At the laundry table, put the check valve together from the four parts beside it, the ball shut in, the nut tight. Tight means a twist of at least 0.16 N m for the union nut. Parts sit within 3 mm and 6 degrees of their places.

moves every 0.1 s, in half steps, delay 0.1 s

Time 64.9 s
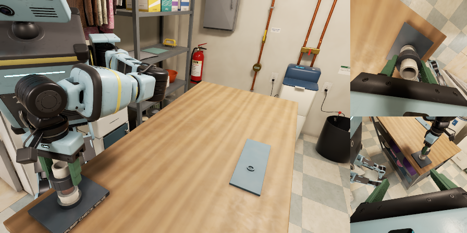C529 R363556342571564527557468424110e272575347 L439598340499600500404498529057e485556401

L500502502498602496500
L500502502498602496500
L500502502498602496500
L500502500498602498500
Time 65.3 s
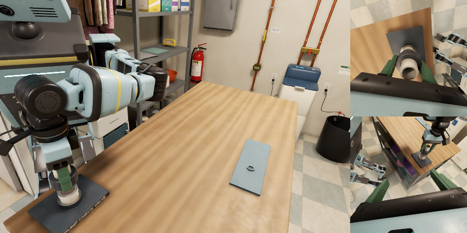C529 R363556342571564527557468424110e272575347 L439598340499600501451498587057e485556401

L500502500498602498500
L500502502496602498500
L500502502496600498500
L500502502498600498500
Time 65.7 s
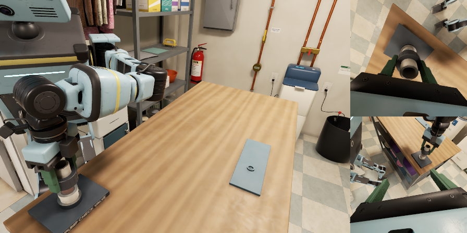C529 R363556342571564527557468424110e272575347 L439598340499600501525499597057e484556401

L500502502498602500500
L500502502498602500500
L500502502498602500500
L500502502498602500500
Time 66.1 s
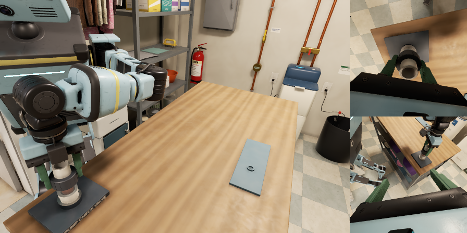C529 R363556342571564527557468424110e272575347 L439598340500600501585499553057e484556401

L500502502498602500500
L500502502500598500500
L500502502500582500500
L500502502500560500511
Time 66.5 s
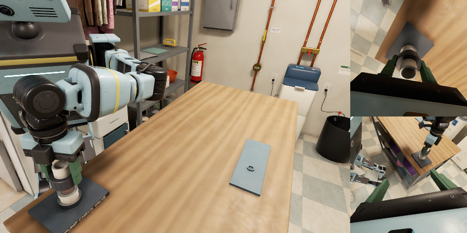C529 R363556342571564527557468424110e272575347 L439598340500600500598500480057e485556401

L500502502500534500500
hold
hold
L500500498500496500500
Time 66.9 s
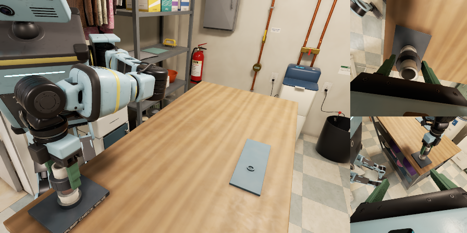C529 R363556342571564527557468424110e272575347 L439598340500600500588500452068e485556401

L500500500500474500500
L500500500500448500500
L500500500500422500500
L500500500500402500500
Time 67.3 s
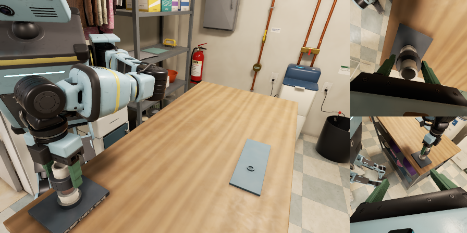C529 R363556342571564527557468424110e272575347 L439599340500600500596500471068e485556401

L500500500498394500500
L500500500498392502500e502494500
L500500500500392502500
L500498500500392502500
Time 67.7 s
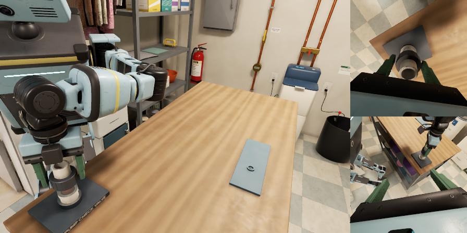C529 R363556342571564527557468424110e272575347 L439599340500600500589500546068e485556401

L500498500500390500500
L500500500500390500500
L500500500498392500500
L500500500498392500500
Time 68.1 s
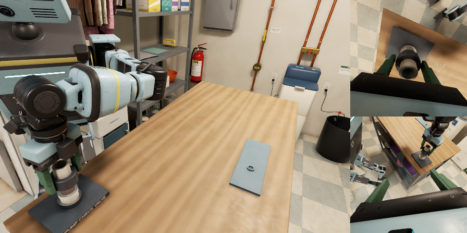C529 R363556342571564527557468424110e272575347 L439598340500600501527499596068e485556401

L500500500500392502500
L500500500500392502500
L500500500500392500500
L500500500500392500500
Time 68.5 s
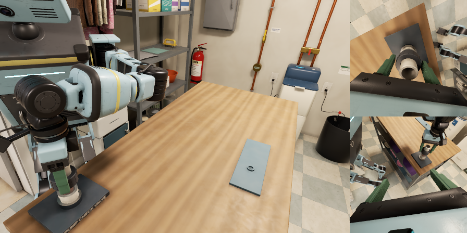C529 R363556342571564527557468424110e272575347 L439598340500600500448500586068e485556401

L500502500500392500500
L500502500500392500500
L500500500498392500500
L500500500498392500500
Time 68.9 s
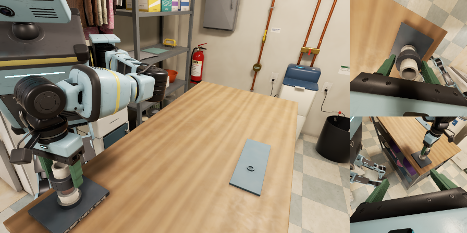C529 R363556342571564527557468424110e272575347 L439598340500600500402500521068e485557401

L500500500500390502500
L500500500500390502500
L500500500500392500500e500494500
L500500500500392500500
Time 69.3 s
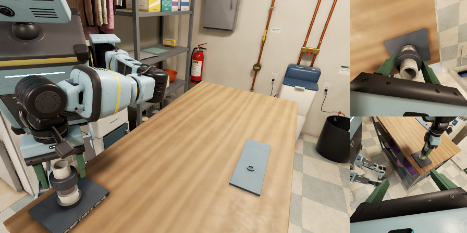C529 R363556342571564527557468424110e272575347 L439598340500600500418500442068e485557401

L500498500500392500500
L500500500500396500500
L500500500500412500500
L500500500500434500500
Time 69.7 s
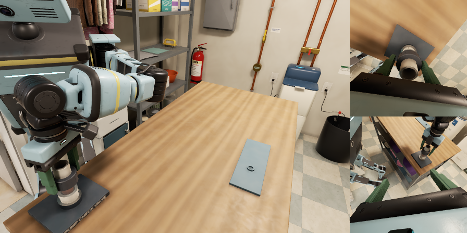C529 R363556342571564527557468424110e272575347 L439598340500600500485500401068e485557401

L500500500500464500500
hold
hold
L500500500500500500497
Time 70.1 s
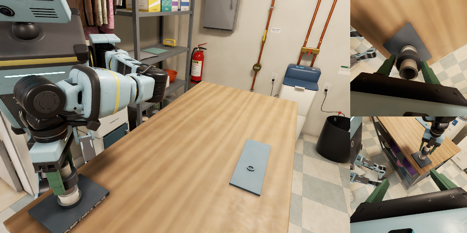C529 R363556342571564527557468424110e272575347 L439598340500600500516500401068e485557401

hold
hold
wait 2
L500500500500500500497
hold
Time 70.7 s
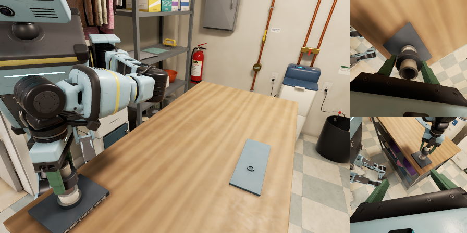C529 R363556342571564527557468424110e272575347 L439598340500600500516500401061e485557401

L500500500500500500497
hold
L500500500500500500497
hold
L500500502500500500497
hold
L500500502500500500497
L500500502500504500497
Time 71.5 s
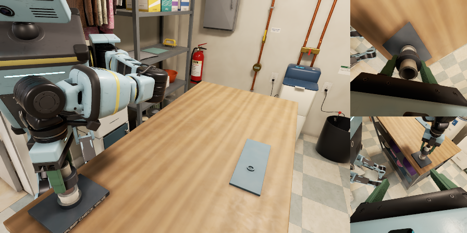C529 R363556342571564527557468424110e272575347 L439598340500600500517500401057e485557401

L500500502500524500497
L500500502500550500500
L500500502500576500500
L500500502500596500497
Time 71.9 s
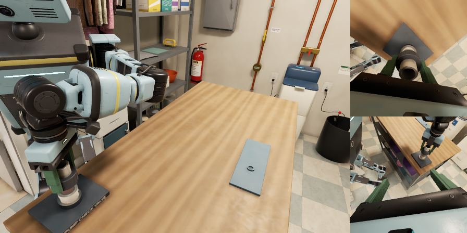C529 R363556342571564527557468424110e272575347 L439598340500600500491500400057e485557401

L500500502500606500500
L500500502500606500500
L500500502500606498500
L500500502500606498500
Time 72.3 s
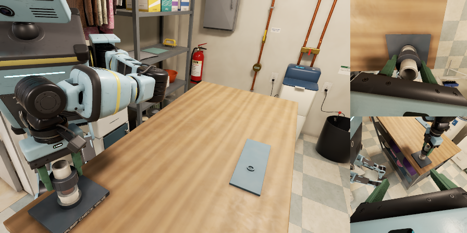C529 R363556342571564527557468424110e272575347 L439599340500600500424500435057e485557401

L500500502500606498500
L500500502502606498500
L500500502502608498500
L500500502502608498500
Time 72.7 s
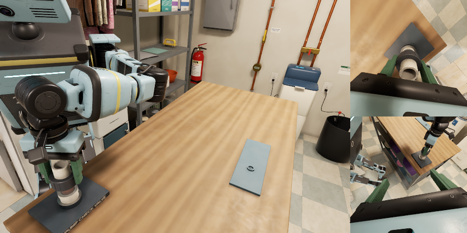C529 R363556342571564527557468424110e272575347 L439599340499600500400499509058e485557401

L500500502500606498500
L500500502500606498500
L500500502500606498500
L500500502500606498500
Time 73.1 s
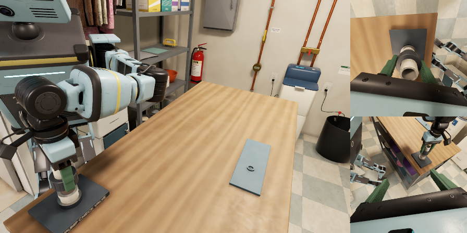C529 R363556342571564527557468424110e272575347 L439599340499600500437499578057e485557401

L500500502500606498500
L500500502500606498500
L500500502500606498500
L500500502500606498500
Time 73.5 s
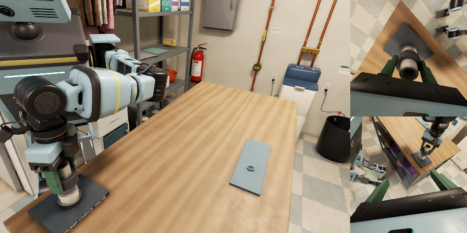C529 R363556342571564527557468424110e272575347 L439599340500600500511500599057e485557401

L500500502500606500500
L500500502500604500500
L500500502500604500500
L500500502500604498500
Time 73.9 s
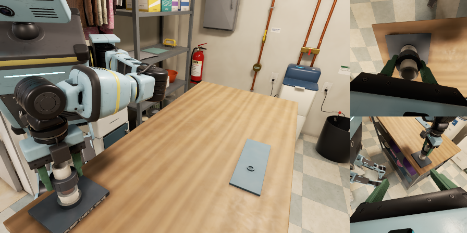C529 R363556342571564527557468424110e272575347 L439599340500600500578500562057e485556401

L500500502500596498497
L500500502502584500500
L500500500502572500500
L500500500500562498497
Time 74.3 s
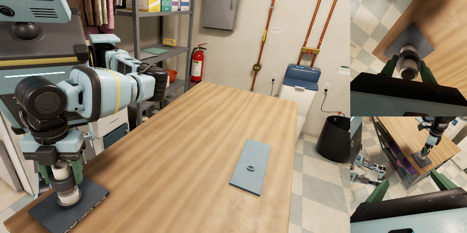C529 R363556342571564527557468424110e272575347 L439599340500600500600500499057e485556401

L500500500500554498500
L500500500500546500500
L500500500500534498500
L500500500500524498500
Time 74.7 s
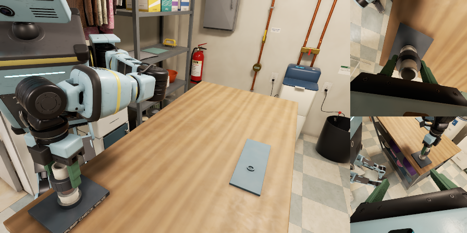C529 R363556342571564527557468424110e272575347 L439599340500600500593500463058e485556401

L500500500500516500500
hold
hold
L500500502502502498523
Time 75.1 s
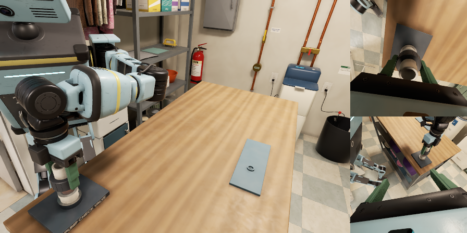C529 R363556342571564527557468424110e272575347 L439599340500600499590500456057e485556401

hold
L500500500500502500500
hold
L500498500
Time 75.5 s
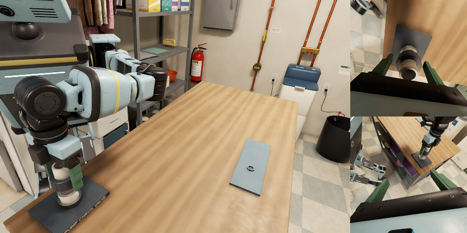C529 R363556342571564527557468424110e272575347 L439599340500600500589500455080e485556401

L500480500496494500500
L500458498492490500500
L500432500488484500500e508458510
L500418504484480500500
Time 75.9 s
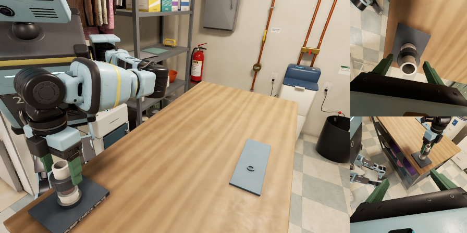C529 R363556342571564527557468424110e272575347 L439593340500600496591498459080e485554401

L498428524478478502500
L499452546476480504500
L499466558474482504500
L499476560474484502500
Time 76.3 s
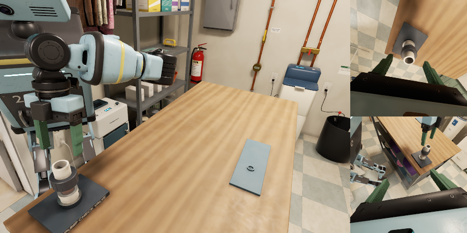C529 R363556342571564527557468424110e272575347 L439579347500598479597494475080e491547407

L497484550480488502500
L499488534486492502500
L498494516
hold
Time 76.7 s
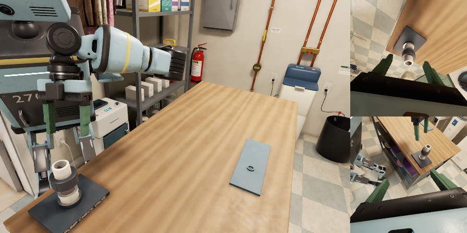C529 R363556342572564527557468424110e272575347 L438576356501594465598493484080e499546416

hold
hold
hold
hold
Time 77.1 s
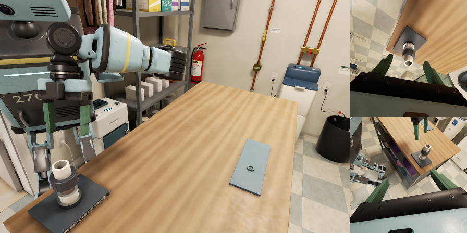C529 R363556342571564527557468424110e272575347 L438576356501594466598493484080e499546416

hold
hold
hold
hold
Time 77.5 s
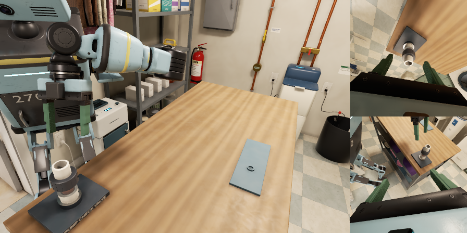C529 R363556342571564527557468424110e272575347 L438576356501594466598493484080e499546416

hold
